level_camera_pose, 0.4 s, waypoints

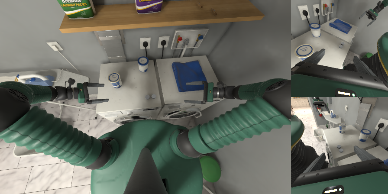R 279 582 292, -82 51 26, 17 -22 96, 110. L -271 569 285, 76 58 31, 40 -3 -92, 110. Base. Camera 848, 0 91 41, 100 0 0
R570645323418551526517478596110 L432642321576558531540497408110 B500500500

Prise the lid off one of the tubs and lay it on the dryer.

R570671323418551526517478596110 L432668321
